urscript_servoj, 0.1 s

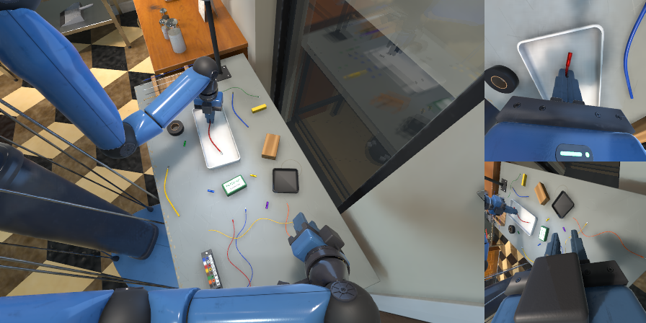R joints -16 33 71 43 -100 -38, 565 83 188, -17 65 -74, 85 -28 -45, 24. L joints 60 -11 109 -3 -104 -143, 201 453 19, -10 -6 -99, 99 13 -11, 4. Torso joints 691. Base. Camera 482 -52 717, -15 44 -89, 97 22 -6
servoj([-0.2847, 0.5762, 1.2434, 0.7539, -1.7383, -0.6555]) # right
rq_move(190) # right
servoj([1.0519, -0.1872, 1.9018, -0.0578, -1.8164, -2.4964]) # left
rq_move(245) # left
set_torso([0.691])
set_base([0.000, 0.000, 0.0000])

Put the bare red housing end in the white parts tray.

servoj([1.0515, -0.1868, 1.9037, -0.0580, -1.8189, -2.4961]) # left
rq_move(201) # left
set_base([0.000, 0.000, -0.0006])
